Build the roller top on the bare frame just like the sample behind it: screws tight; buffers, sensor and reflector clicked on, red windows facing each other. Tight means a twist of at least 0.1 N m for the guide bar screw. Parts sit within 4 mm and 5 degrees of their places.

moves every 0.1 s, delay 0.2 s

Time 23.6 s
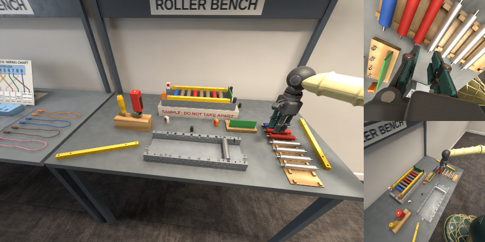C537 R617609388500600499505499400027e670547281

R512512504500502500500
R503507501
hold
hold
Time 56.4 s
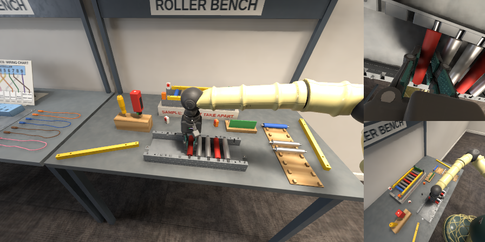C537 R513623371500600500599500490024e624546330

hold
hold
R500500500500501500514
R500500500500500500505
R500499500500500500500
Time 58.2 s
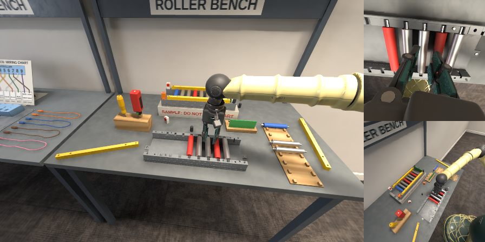C537 R537610371500600500593501464029e643541314

R560500499500528499500e533506462
R559500499500528499500e530505462
R559499499500528499500e527505463
R559499499500528499500
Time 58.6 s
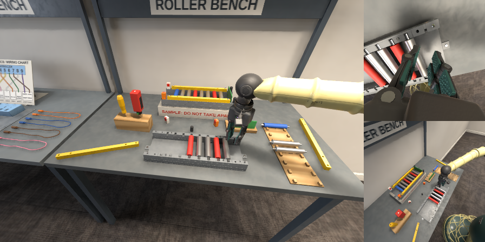C537 R563610371500600500571500429029e658542298

R559500499499528499500
R559500499500528499500
R559500499500528499500
R559501499500527499500
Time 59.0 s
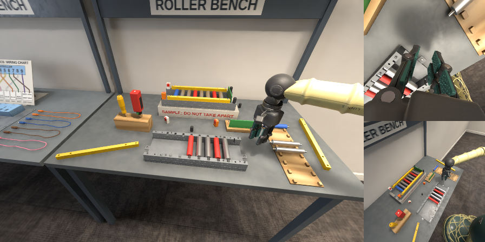C537 R589610370500600500535500406029e670545282

R557504499500523499500e514512473
R552505500500516499500
R540509500500509499500
R523512500
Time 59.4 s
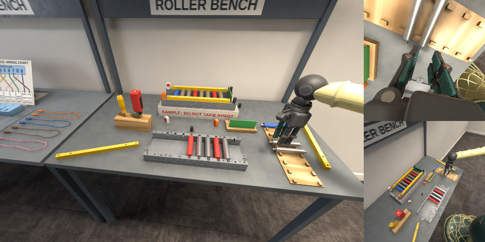C537 R615611370500600500497500400029e677548267

R509511500
R502506500
hold
hold
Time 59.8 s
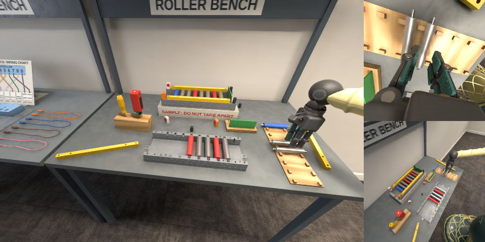C537 R627615370500600500489500401029e680552262

hold
hold
R499499500
R498499500
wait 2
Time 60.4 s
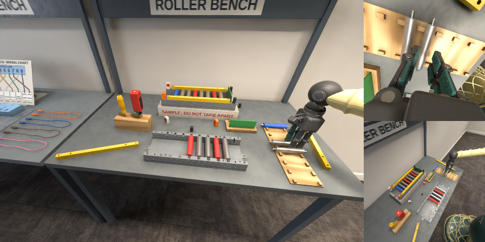C537 R627616370500600500489500401029e680552262

hold
R501508500500500501504
R502517499
R503522499
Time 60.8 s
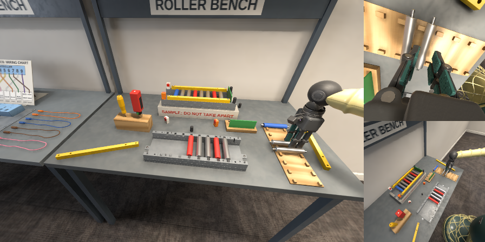C537 R627616370500600500489500401029e680552263

R502521500
R500518499
R499514499
R500507500
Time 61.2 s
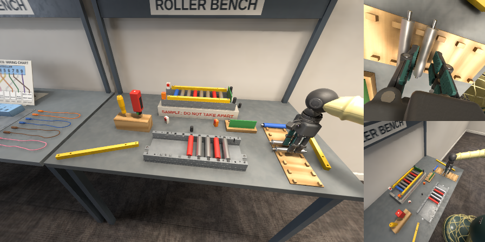C537 R628624370500600500489500401033e680554262

hold
hold
hold
R499500500500500500467
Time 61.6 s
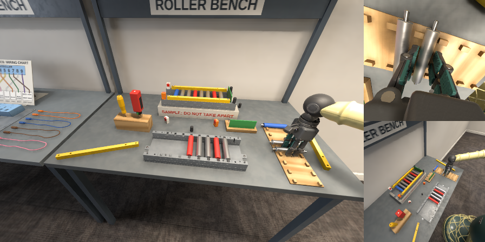C537 R628628370500600500489500401033e680556263

hold
hold
hold
R499492500
R498480500
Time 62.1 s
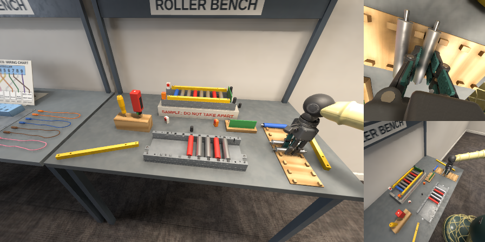C537 R628628370499600500489500401023e680556263

R488468500500498500500
R470463501500494500500e493487512
R452468502500487499500
R441478502500480500500
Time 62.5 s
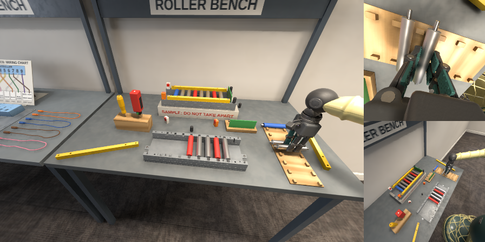C537 R626621370499600500490500401023e680553263

R436488502500476500500
R434494501500473500500
R433498502499472501500e478493540
R433499502499473501500e476495541
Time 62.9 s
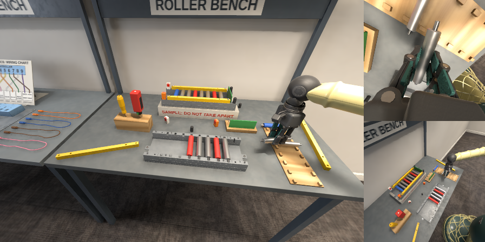C537 R603611370500600500516500401023e674546274

R433500502500473501500e474495541
R433499501500472501500
R433500501500472501500
R434500502500473501500
